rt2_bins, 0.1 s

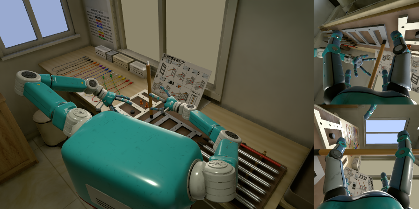R 530 192 206, 17 99 0, 70 -12 70, 120, tips 0 -66 126, 84 0 118, 0 67 125, -85 0 117. L 385 326 191, 30 -69 -66, 1 70 -72, 126, tips 0 72 123, 73 0 123, 0 -72 123, -73 0 123. Base. Camera -363 -321 946, 69 40 -61, 48 -88 -3

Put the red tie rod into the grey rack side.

0 128 128 128 128 128 128 0 128 127 128 131 128 126 128 128 128 128 128 128 128 128 128 128 128 128 0 128 128 128 128 128 128 128 128 128 128 128 128 128 128 128
